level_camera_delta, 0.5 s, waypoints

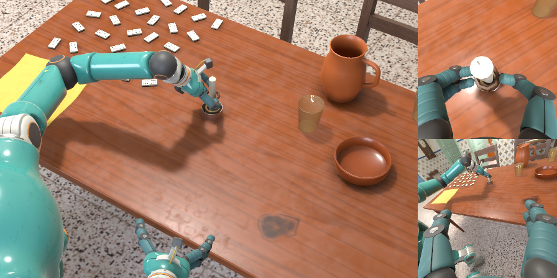R -82 1184 818, 9 34 94, 95 24 -18, 126, tips 0 -75 146, 12 74 147, -12 74 147. L -1 1354 1406, 54 78 33, 40 11 -91, 37, tips 0 28 130, 12 -24 130, -12 -29 131. Camera 1427, -1 74 68, 100 1 0

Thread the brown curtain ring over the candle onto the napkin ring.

R500500500 L500536499500499500485t500496498i500500500m500507497
